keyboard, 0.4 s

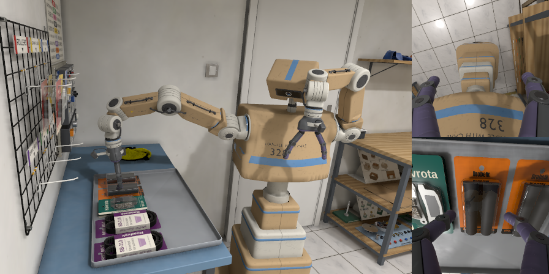R -314 504 1036, 11 99 4, -35 0 94, 76, tips 0 -47 146, 0 46 147. L 387 329 969, 0 100 0, -99 0 -13, 126, tips 0 75 146, 0 -74 147. Base. Camera 566, 2 28 96, 100 -7 0

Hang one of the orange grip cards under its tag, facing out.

R> d1 f4
